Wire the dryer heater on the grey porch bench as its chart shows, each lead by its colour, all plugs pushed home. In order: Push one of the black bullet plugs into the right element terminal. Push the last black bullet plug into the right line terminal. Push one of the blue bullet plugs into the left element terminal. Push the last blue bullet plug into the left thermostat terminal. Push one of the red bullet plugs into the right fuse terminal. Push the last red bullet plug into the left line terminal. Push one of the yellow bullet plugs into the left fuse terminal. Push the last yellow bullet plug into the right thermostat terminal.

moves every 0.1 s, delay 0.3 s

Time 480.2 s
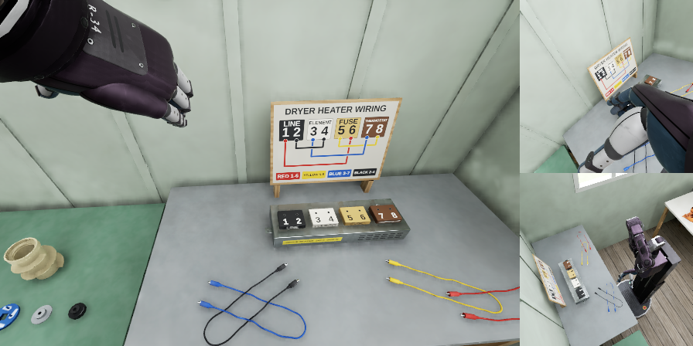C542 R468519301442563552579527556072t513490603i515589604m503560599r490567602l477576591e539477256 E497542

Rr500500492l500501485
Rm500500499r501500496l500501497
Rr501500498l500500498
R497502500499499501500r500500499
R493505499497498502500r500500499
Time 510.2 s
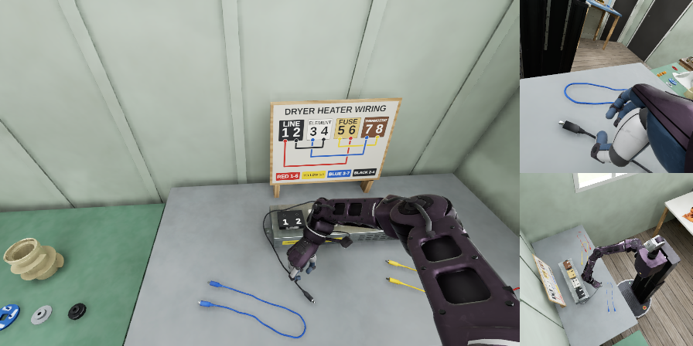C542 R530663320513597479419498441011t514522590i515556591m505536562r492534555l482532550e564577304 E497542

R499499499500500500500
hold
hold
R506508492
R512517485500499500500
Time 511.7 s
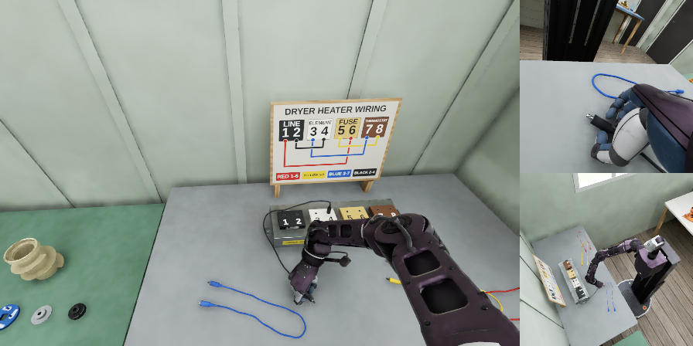C542 R534677313516597482426500433011t514522590i515556591m505536562r492534555l482532550e563585301 E497542

Ri500495500
Rt500501500i500495500
Rt500497500i500499500
Rt501501498i501498498m500500499r500500499
Rt501504497i501496497m500500497r500500497l501500498
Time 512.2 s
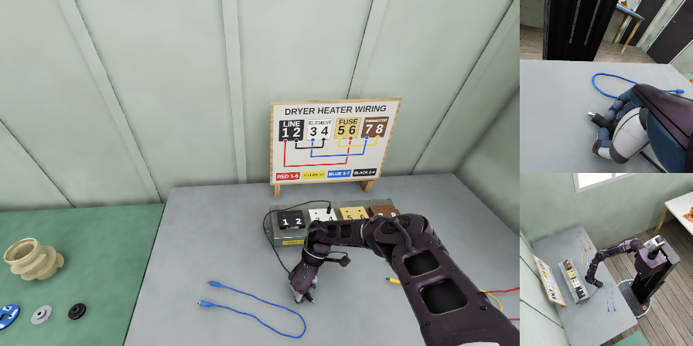C542 R534677313516597482426500433004t514527591i515550592m505536562r492534555l482532550e563585301 E497542

Rt501506498i501495497
Rt500504499m500500497l501500498
R499499499t500506499i501494498m500500497r500500498l501500498
Rt500506498r500500498
Ri501494498m500500497r500500498l500500498
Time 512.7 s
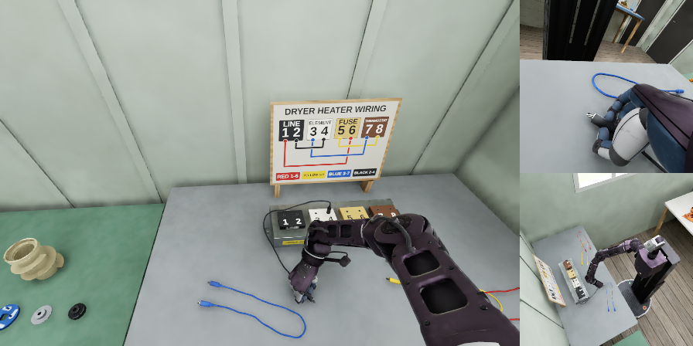C542 R534677313516597482426500433003t515527589i516548591m505536559r492534553l483532548e563585301 E497542

Rr500500498l500500498
R499495504502501501500
R499487512505503504500i501494497m500500498r500500498l500501498
R500481517508505507500
R500480517511507509500
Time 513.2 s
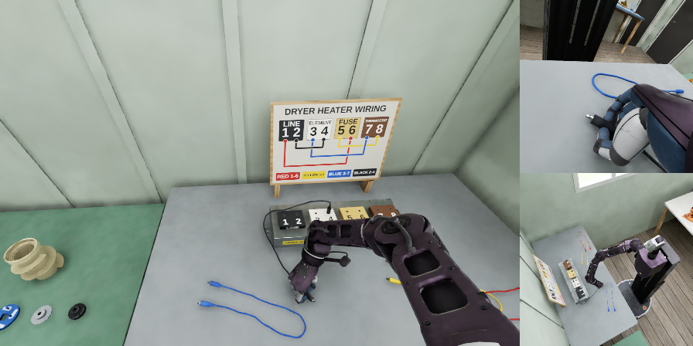C542 R534677313516597482426500433002t514527590i516548591m505536555r492534550l483533545e564585301 E497542

R500480517514508510500m500501499r500501499l500501499
R500481516515509511500
R500481516516509511500
R500482516515509511500
R500481517516509510500t502506498r499501499l500501500
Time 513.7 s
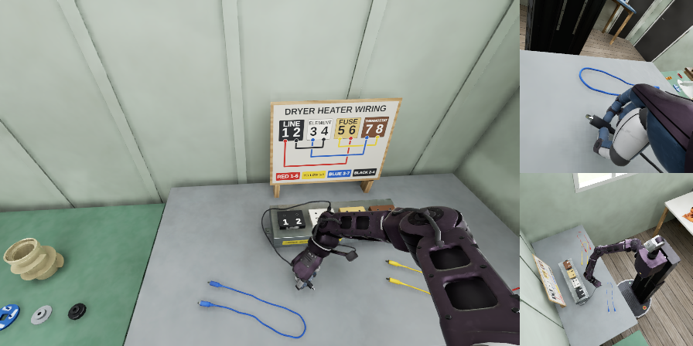C542 R533668321502600498419501441002t514527590i516548591m505537553r492535548l482534543e576577299 E497542

R499482517516509509500
R499483517517509508500
R499484518517509508500
R499485518517509508500
R499486518517509508500
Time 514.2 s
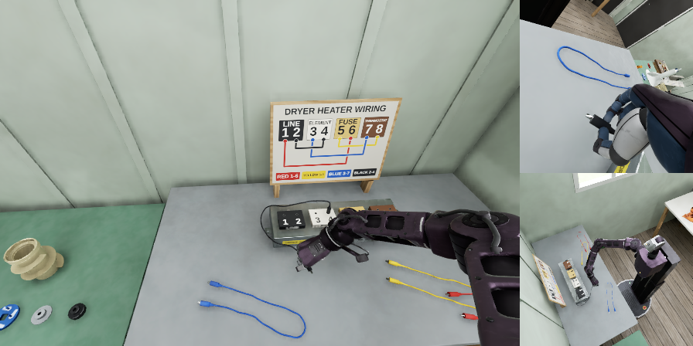C542 R533659331487596526411500455003t515528590i516548591m505537553r491536547l482535543e588573292 E497542

R499486519517508507500
R498486520518508506500
R497487520518509506500
R497488520518509505500
R498489520518509505500
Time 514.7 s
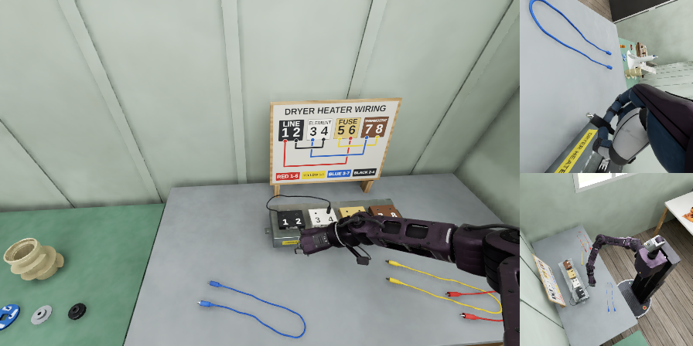C542 R533652342481582554405499468002t515528590i516548591m505537553r491536547l482535543e594576285 E497542

R498489521519509504500
R497490521519509504500
R497491522519509503500
R497493523519509502500
R496495524519509502500
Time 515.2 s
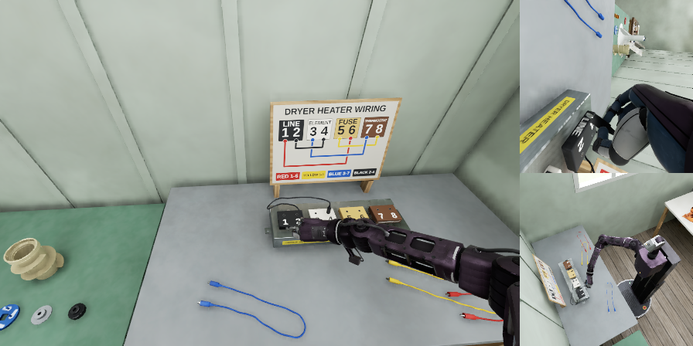C542 R532646353485560578402499483002t515528590i516548591m505537553r491536547l482535543e595586278 E497542

R496499524519508501500
R497505524518508501500
R498510522514507500500
R497513520
R497509515t501507497i501493497
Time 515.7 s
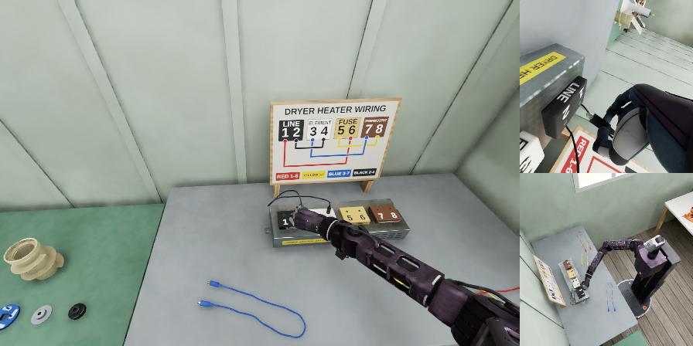C542 R531643366496533594400498496002t515528590i516548591m505537553r491536547l482535543e582606270 E497542

hold
R498501501
R498499499
hold
hold
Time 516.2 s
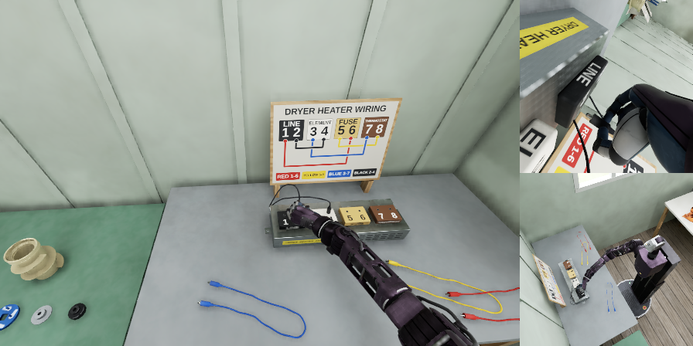C542 R531647373500524597400498501002t515528590i516547592m505537553r491536547l482535543e572612271 E497542

hold
hold
R498502499501500496500
R498504498501500492500
R498505498501500492500
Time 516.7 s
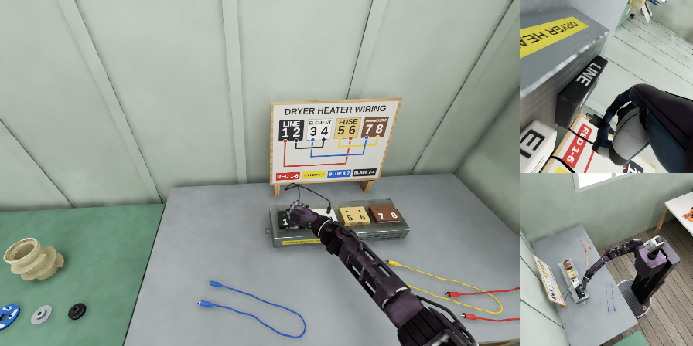C542 R531647373500524597400498501002t515528590i516547592m505537553r491536547l482535543e572612271 E497542

R499504499
R499505499
R499505499
hold
hold
